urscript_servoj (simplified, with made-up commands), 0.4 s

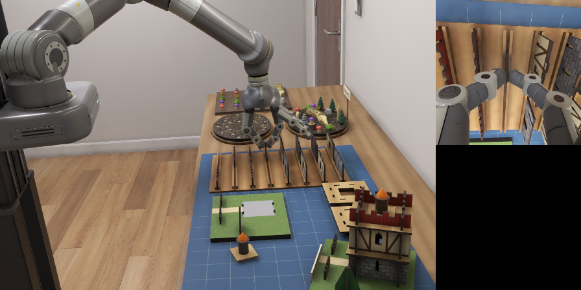R joints -57 66 -56 97 51 62 -34, 621 178 76, 6 -1 -100, 99 -14 6, 1, tips 0 -15 176, 30 125 157, 0 10 179, -30 124 157. Torso joints 856. Base. Camera 357 -1173 624, 8 92 -37, 99 -12 -8
servoj([-1.0005, 1.1592, -0.9778, 1.6870, 0.8830, 1.0802, -0.5916])
rq_move(253)
set_thumb([0.000, -0.015, 0.176])
set_index([0.030, 0.125, 0.157])
set_middle([0.000, 0.010, 0.179])
set_ring([-0.030, 0.124, 0.157])
set_torso([0.856])
set_base([0.000, 0.000, 0.0000])

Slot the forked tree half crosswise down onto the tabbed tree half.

servoj([-1.0174, 1.1414, -1.0127, 1.6994, 0.8610, 1.1144, -0.5764])
rq_move(255)
set_thumb([0.000, 0.006, 0.166])
set_index([0.030, 0.117, 0.164])
set_middle([0.000, -0.023, 0.160])
set_ring([-0.030, 0.116, 0.164])
set_base([0.000, 0.000, 0.0001])
